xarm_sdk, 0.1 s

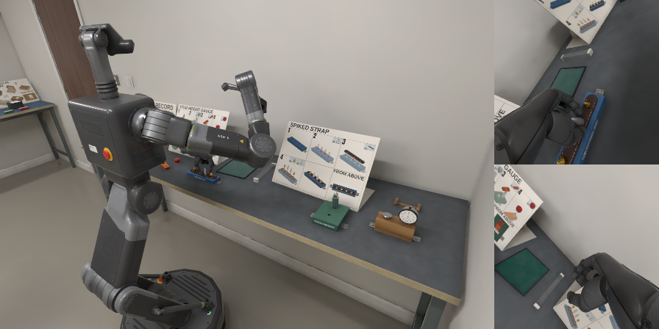R 478 -252 302, 0 1 -100, 97 25 0, 24, tips 15 27 124, 24 66 125, 7 66 125, -10 40 66, -21 39 59. L 354 -19 43, -1 0 -100, -79 61 1, 23, tips 15 -28 125, 24 -65 125, 6 -65 125, -10 -41 62, -21 -39 56. Base. Camera -498 -951 699, 70 55 -45, 58 -81 -7
right.set_servo_cartesian([478.2, -251.9, 302.4, 180.0, -0.3, 104.7])
right.set_gripper_position(210)
right.move_thumb(14.5, 27.4, 124.3)
right.move_index(23.6, 66.1, 125.2)
right.move_middle(6.7, 66.1, 125.2)
right.move_ring(-10.1, 39.9, 66.1)
right.move_little(-21.1, 38.8, 59.2)
left.set_servo_cartesian([353.8, -18.6, 42.6, 179.6, 0.0, -127.4])
left.set_gripper_position(200)
left.move_thumb(15.1, -27.7, 124.6)
left.move_index(23.8, -65.3, 125.4)
left.move_middle(5.8, -65.3, 125.1)
left.move_ring(-10.1, -40.6, 61.9)
left.move_little(-21.3, -38.8, 56.2)
base.move(0.0, 0.0, 0.0)

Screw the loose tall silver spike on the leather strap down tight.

right.set_servo_cartesian([478.3, -252.6, 301.8, 180.0, -0.4, 104.7])
right.move_thumb(14.7, 27.4, 124.3)
right.move_ring(-10.3, 40.1, 65.6)
right.move_little(-21.6, 38.6, 58.9)
left.set_servo_cartesian([354.2, -20.0, 42.4, 180.1, 0.3, -101.3])
left.set_gripper_position(202)
left.move_thumb(15.0, -28.0, 124.6)
left.move_index(23.7, -64.9, 125.4)
left.move_middle(5.8, -65.9, 125.2)
left.move_ring(-10.1, -40.6, 63.4)
left.move_little(-21.4, -39.4, 59.3)
